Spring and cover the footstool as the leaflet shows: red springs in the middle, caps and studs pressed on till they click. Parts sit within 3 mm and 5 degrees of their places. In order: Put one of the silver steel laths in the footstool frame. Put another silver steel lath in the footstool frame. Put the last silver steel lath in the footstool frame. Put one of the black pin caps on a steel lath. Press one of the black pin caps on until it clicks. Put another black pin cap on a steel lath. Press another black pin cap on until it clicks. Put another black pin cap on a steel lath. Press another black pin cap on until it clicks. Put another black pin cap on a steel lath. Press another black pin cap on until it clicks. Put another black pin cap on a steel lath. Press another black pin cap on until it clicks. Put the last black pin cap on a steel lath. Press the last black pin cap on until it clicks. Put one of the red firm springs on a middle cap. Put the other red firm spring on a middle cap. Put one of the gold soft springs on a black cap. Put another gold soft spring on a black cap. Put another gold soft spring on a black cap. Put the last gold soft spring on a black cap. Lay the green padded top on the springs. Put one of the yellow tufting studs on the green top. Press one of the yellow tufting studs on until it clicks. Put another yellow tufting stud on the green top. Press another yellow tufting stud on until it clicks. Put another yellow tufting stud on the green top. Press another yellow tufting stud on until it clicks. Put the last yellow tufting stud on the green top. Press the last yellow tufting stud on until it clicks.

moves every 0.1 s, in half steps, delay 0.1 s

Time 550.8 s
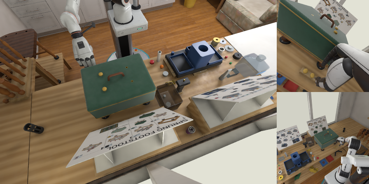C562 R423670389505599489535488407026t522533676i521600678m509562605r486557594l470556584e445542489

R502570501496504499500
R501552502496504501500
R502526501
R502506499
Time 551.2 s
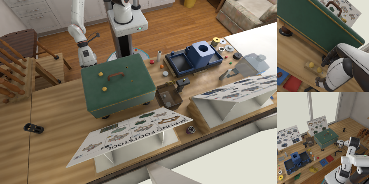C562 R423686389506599487533486407026t522533676i521600678m509562605r486557594l470556584e440547481

hold
hold
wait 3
R502498499
hold
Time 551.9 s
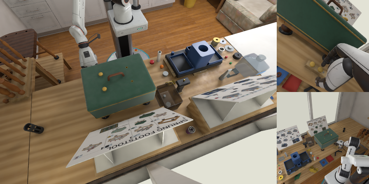C562 R423687389505599486533486407026t522533676i521600678m509562605r486557594l470556584e439548481

hold
hold
R503502495502500499500
R505506490502500501500
R504508493
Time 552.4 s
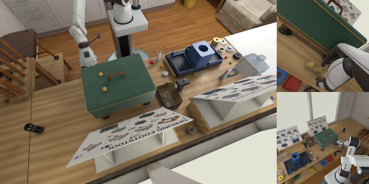C562 R423687389505599487532486407026t522533676i521600678m509562605r486557594l470556584e439548480

R503506497
R501504502
R501502502
R501500502500502500500
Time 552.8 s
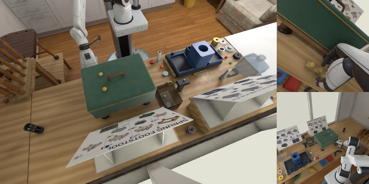C562 R423689387504599488533487406026t522533676i521600678m509562605r486557594l470556584e439549479

hold
hold
R500500500t500505500i500494500
R501500498t500509500
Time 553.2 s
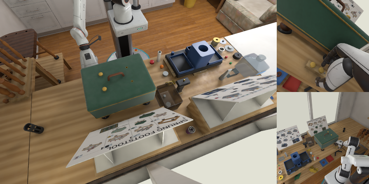C562 R423689387504599488532487406026t522534676i521600678m509562605r486557594l470556584e439549479

R503498497t500504500i500493499
R503498497t500503500i500495500
R501498498t499500500i500498500
R501498498t500505499i500495499m500500497r500501497l500500498
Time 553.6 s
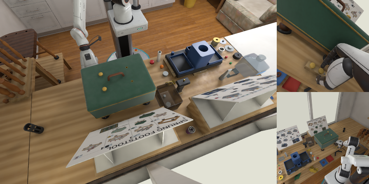C562 R424689386504599488532487406016t522540677i522592678m509562605r486557594l470556584e439549478

Rt500503500i500499500m499500500r500500499l500499500
Ri500496499m499500500l500499500
Ri500499500m500500502r500500501l500500501
Rt500504500i500496500m500500501r500500501
hold
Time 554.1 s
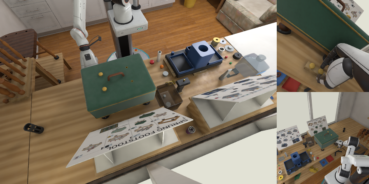C562 R424689386504599488532487406011t522543677i522588678m509562605r486557593l470555584e439549478

Rt500504500i500496500
Rt500502499i500498499r500500499
Rt500506498i501495498m500500496r500500496l501501497
Rl501501496
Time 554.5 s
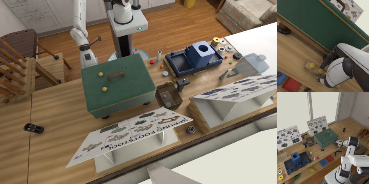C562 R424689386504599488532487406008t522545677i522587678m509562605r486557594l469555584e439549478

Ri500495499m500500495r500500496
R500496500i500495499m500500495r500500496l501501497
R500494500r500500496l501501497
R501494502m500500496r500501496l500501497
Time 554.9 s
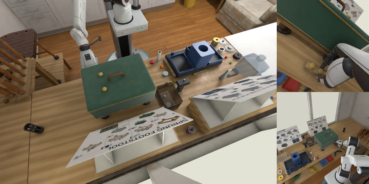C562 R424689386504599488532487406007t521546676i522586678m509562600r486557588l470557580e439549478

R502490501m500500496r500501496l500501497
R501486502
R501482502m500500496r499501497l500501497
R501480502
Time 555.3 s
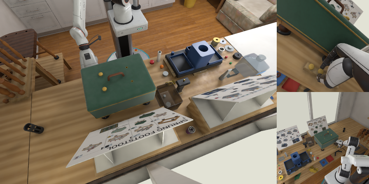C562 R424687386504599488532487406007t521546676i522586678m509563595r486558584l470558576e440548479

R500476506m500501498r499502499
R497472511
R495462518
R496454520
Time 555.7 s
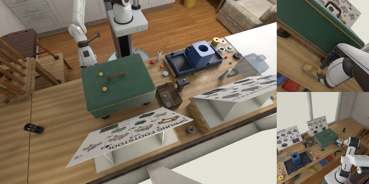C562 R423682387504599487532487406008t521546676i522586678m509564592r485559582l469559574e442546483

R497438511502504499500
R499420504502508499500
R500400500500510500500
R502390499500510500500
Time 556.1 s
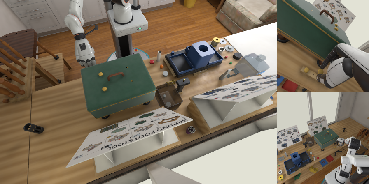C562 R423669390504599488529487405008t521546676i522586678m509564592r485560582l469559574e447541492

R504388499502512499500
R503386497502512499500
R508388493502512499500
R519390486502512499500
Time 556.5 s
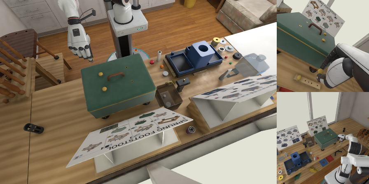C562 R423644390503599487520487403008t521546676i522586678m509564592r485560582l469559574e457536506

R534398475502512499500
R550408464500512500500
R567430453501512502500
R580450445501512502500
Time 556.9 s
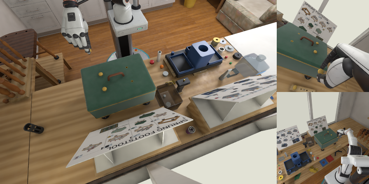C562 R430622385502599487511487401008t521546676i522586678m509564592r485560582l469559574e463534514

R586474439500512500500
R590490436498512499500
R591504435498512499500
R592510437498512501500
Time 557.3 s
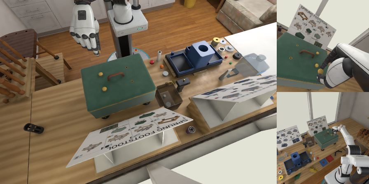C562 R448615371500599488501488401008t521546676i522586678m509564592r485560582l469559574e464535510

R594514437498512501500
R590516438498512499500
R588522438498512499500
R587528441498512499500
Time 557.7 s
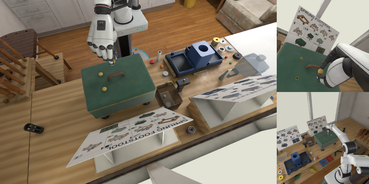C562 R468618357499599488492488401008t521546676i522586678m509564592r485560582l469559574e466537499

R580538445498510499500
R566546455498510501500
R545550470498508501500
R525546484498506499500
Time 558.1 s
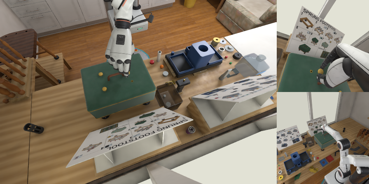C562 R486626345498599489484488402008t521546676i522586678m509564592r485560582l469559574e472542484

R507526496498504499500
R501508502
R499500502
hold
